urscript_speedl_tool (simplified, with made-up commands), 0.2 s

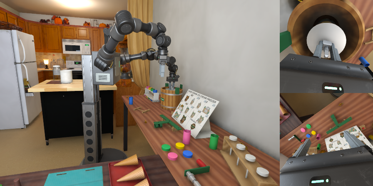R 145 106 1045, 0 100 0, 4 0 100, 110. L 339 308 1627, 0 100 0, -97 0 -24, 25. Base. Camera 519, 1 22 98, 100 -3 0

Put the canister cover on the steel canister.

right: speedl(in_tool([0.000, 0.000, 0.000, 0.00, 0.00, 0.00]), a=5)
right: rq_move(0)
left: speedl(in_tool([0.000, 0.000, -0.065, 0.01, 0.00, 0.00]), a=5)
left: rq_move(255)
set_base([0.000, 0.000, 0.00])
